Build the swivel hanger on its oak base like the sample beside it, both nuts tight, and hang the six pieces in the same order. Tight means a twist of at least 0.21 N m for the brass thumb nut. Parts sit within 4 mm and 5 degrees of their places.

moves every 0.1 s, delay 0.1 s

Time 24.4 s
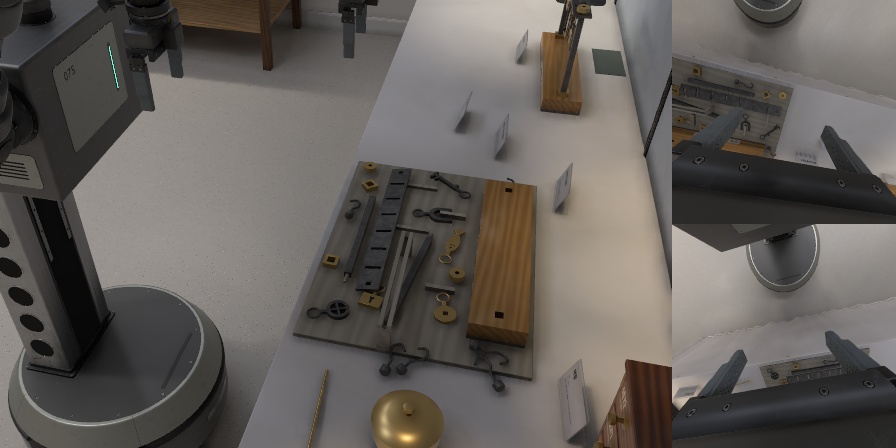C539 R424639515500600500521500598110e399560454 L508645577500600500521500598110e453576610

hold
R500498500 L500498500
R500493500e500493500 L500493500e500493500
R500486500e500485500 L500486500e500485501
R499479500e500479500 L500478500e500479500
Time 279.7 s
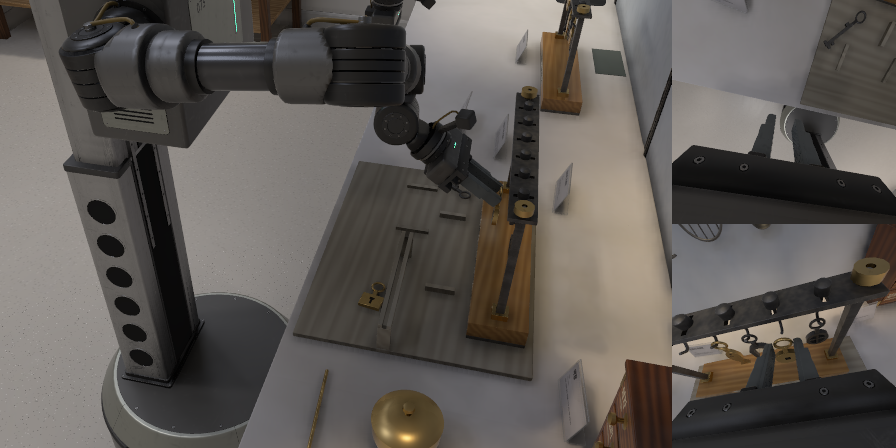C539 R567668481580558482477501403027e507591444 L525667600500600500477500403024e516572655

R505500499
R511501498
R514503497
R513504497
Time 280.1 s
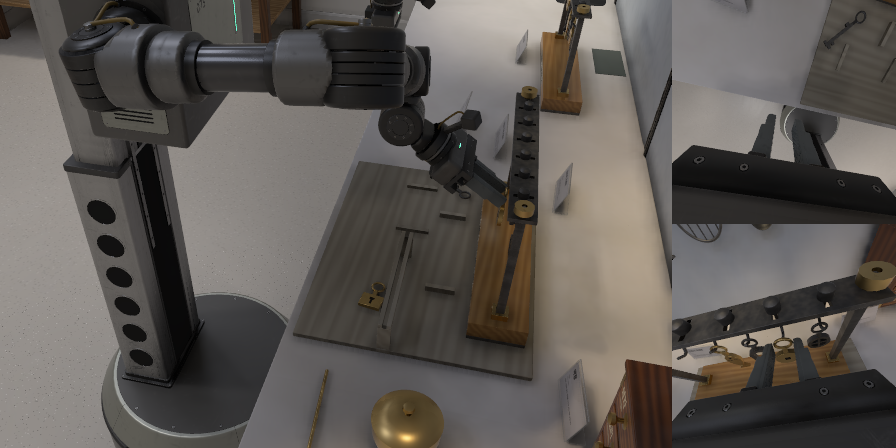C539 R570668481580558482477500403027e507591444 L525667600500600500477500403024e516572655

R511505497
R509506497
R506508498
R504507499
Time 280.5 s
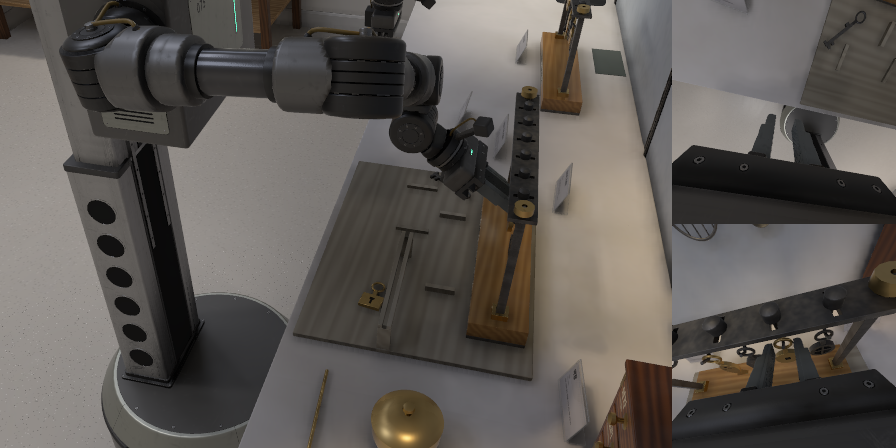C539 R574671480580558482477500403027e507594442 L525667600500600500477500403024e516572655

R502505500
hold
hold
hold
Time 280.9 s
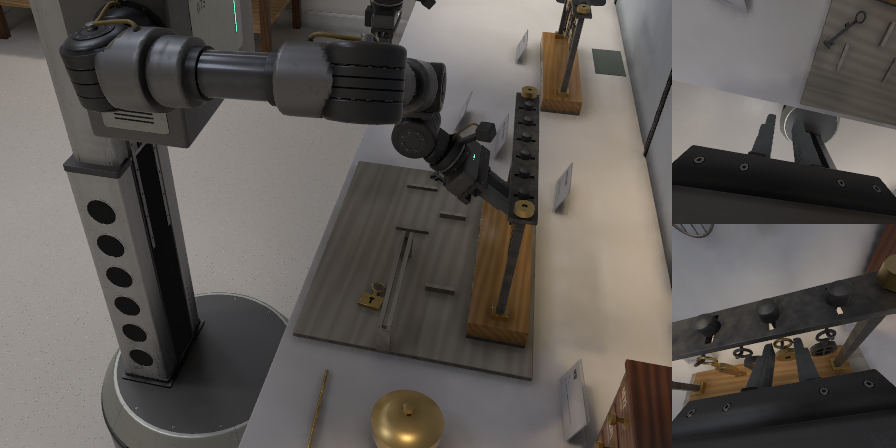C539 R575672480580558482477501403027e507595442 L525667600500600500477500403024e516572655

R500500500500500500506
hold
hold
R499500500
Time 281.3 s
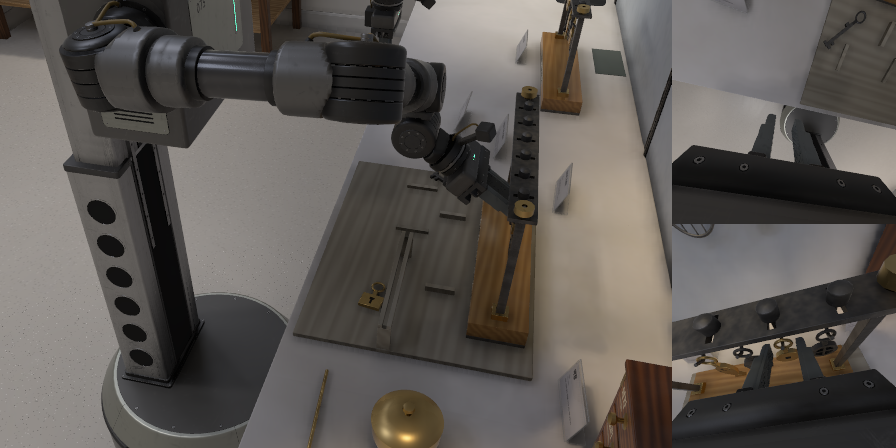C539 R575672480580558482477500403033e507595442 L525667600500600500477500403024e516572655

hold
hold
hold
hold
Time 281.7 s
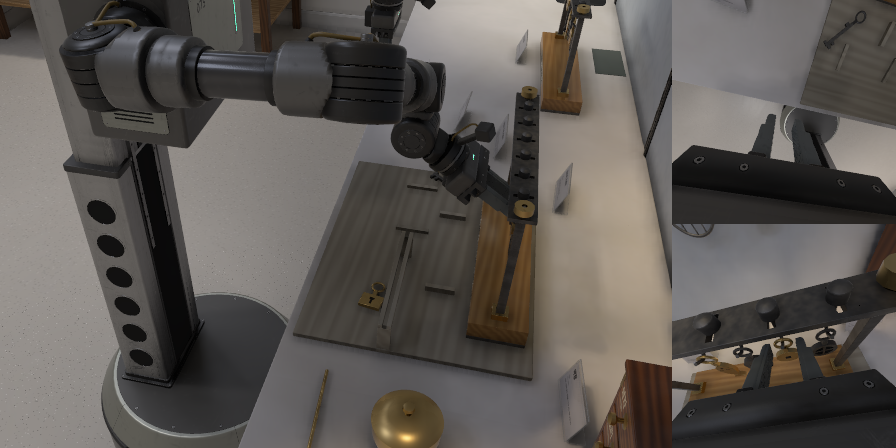C539 R575672480580558482477500403033e507595442 L525667600500600500477500403024e516572655

R487491501 L508507492499504499513
R471484501500500502500 L517515482497508497500
R454484491502500508500e492468493 L528525471495513496500
R443490478503500515500e484461480 L536532463494516494500e526533480
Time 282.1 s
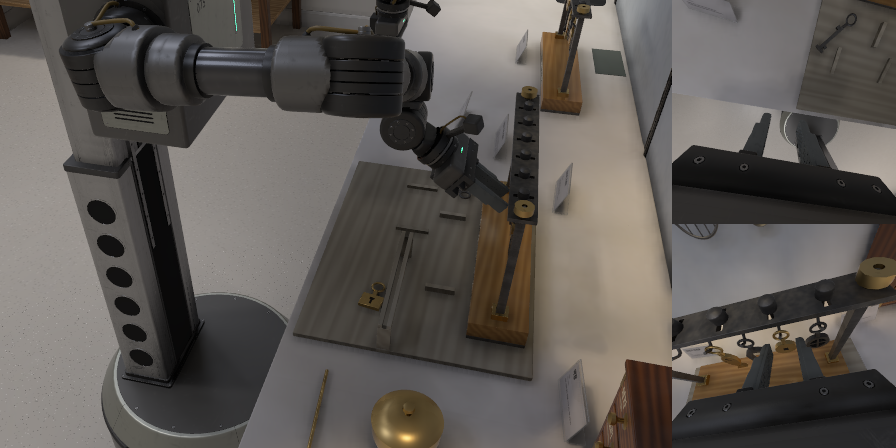C539 R567669480579559482478500403033e507593442 L529671595502600497470498405037e519574652

R436495466504501519500e476466463 L540536459494518493500
R434500462505501522500e469477450 L540536457494519492500
R435501460505500523500e463482446 L540535457494519491500
R434502461505500523500 L540535458494518491500
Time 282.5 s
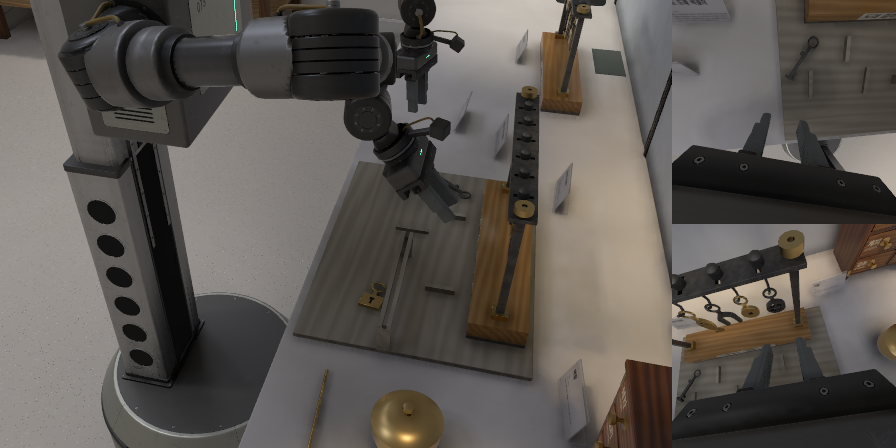C539 R543667468561578486477501403033e498580429 L545685579509599488447495415037e529586642

R433501461505500523500 L541536459494518490500
R434500463505500522500 L540535459494518490500
R434500462505500523500 L538537460495517490500
R434500462505500523500 L534536464496514491500
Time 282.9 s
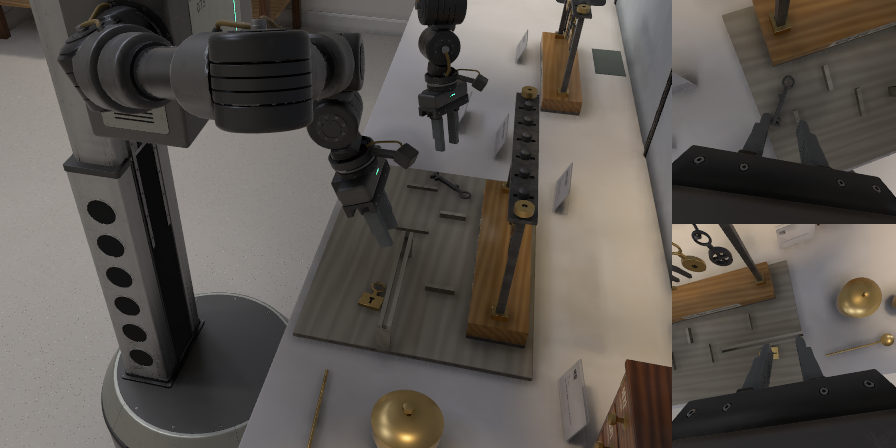C539 R516667452535593492477500403033e480577408 L561699562516596477427496431037e536599631

R435499462505500522500e445502463 L524532475498509494500
R437498465505500521500e447503469 L513525486
R450498473504500517500 L505514495
R466499483502500512500 L501505499499500499500
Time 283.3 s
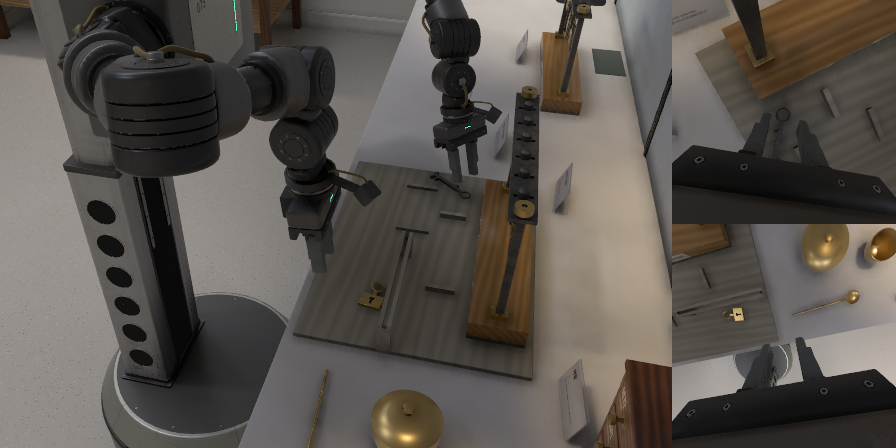C539 R492667438508600499477501403033e458577392 L569711553520594473420500440037e539610621

R483500491
R494500497500500503500
hold
hold
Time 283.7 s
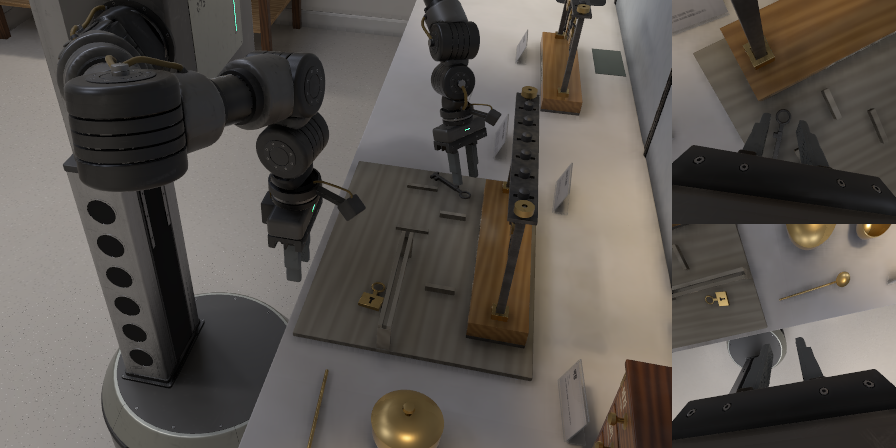C539 R485667435500600500477500403033e451579388 L569712553520594473420500440037e539611621

hold
hold
L501508499500499500500
L502515497
L502520495500499500500
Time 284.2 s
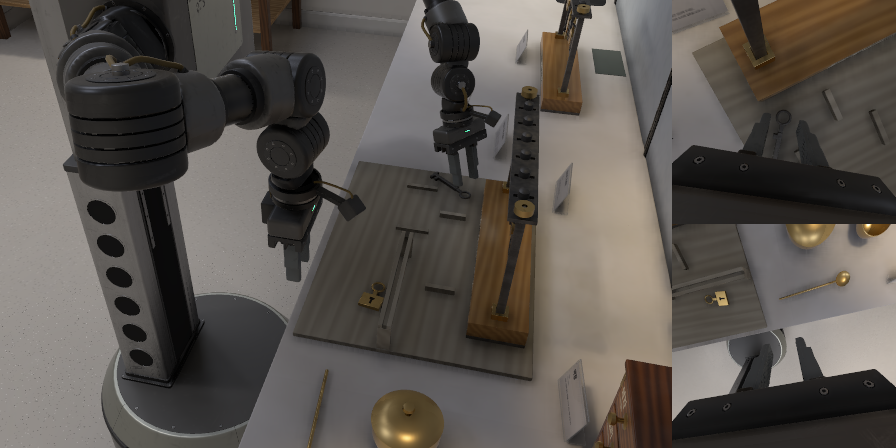C539 R485667435500600500477500403033e451579388 L569713553521594473421500439037e539612621

L502518495500499500500
L502514497
L502509498e501504493
L501505498
